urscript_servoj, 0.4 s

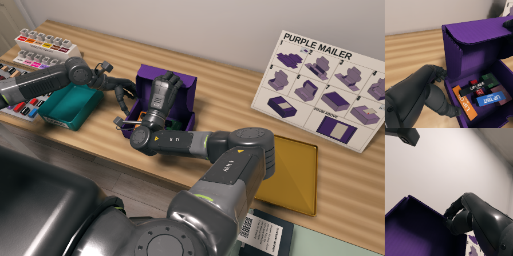R joints 62 16 -111 95 -47 -96 113, 520 -3 198, 93 2 -36, 36 1 93, 0, tips 16 38 123, 21 51 125, 5 52 124, -12 51 121, -27 54 109. L joints 39 42 -55 90 66 -49 45, 481 125 66, -24 -57 -79, -97 8 24, 84, tips 15 3 124, 21 -96 125, 4 -96 125, -12 -97 122, -27 -96 107. Torso joints 375. Base. Camera 9 -253 754, 54 18 -83, 33 -94 2
servoj([1.0819, 0.2865, -1.9314, 1.6606, -0.8231, -1.6670, 1.9643]) # right
rq_move(255) # right
set_thumb([0.016, 0.038, 0.123]) # right
set_index([0.021, 0.051, 0.125]) # right
set_middle([0.005, 0.052, 0.124]) # right
set_ring([-0.012, 0.051, 0.121]) # right
set_little([-0.027, 0.054, 0.109]) # right
servoj([0.6835, 0.7265, -0.9578, 1.5768, 1.1568, -0.8565, 0.7797]) # left
rq_move(32) # left
set_thumb([0.015, 0.003, 0.124]) # left
set_index([0.021, -0.096, 0.125]) # left
set_middle([0.004, -0.096, 0.125]) # left
set_ring([-0.012, -0.097, 0.122]) # left
set_little([-0.027, -0.096, 0.107]) # left
set_torso([0.375])
set_base([0.000, 0.000, 0.0000])

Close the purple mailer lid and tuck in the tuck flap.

servoj([1.0910, 0.2979, -1.9281, 1.7128, -0.7916, -1.6757, 1.9312]) # right
set_thumb([0.016, 0.037, 0.123]) # right
set_middle([0.005, 0.053, 0.124]) # right
set_ring([-0.012, 0.052, 0.121]) # right
set_little([-0.027, 0.055, 0.109]) # right
servoj([0.6659, 0.7266, -0.9614, 1.5735, 1.1320, -0.8245, 0.7701]) # left
rq_move(71) # left
set_thumb([0.004, -0.014, 0.124]) # left
set_middle([0.004, -0.097, 0.125]) # left
set_little([-0.028, -0.097, 0.106]) # left
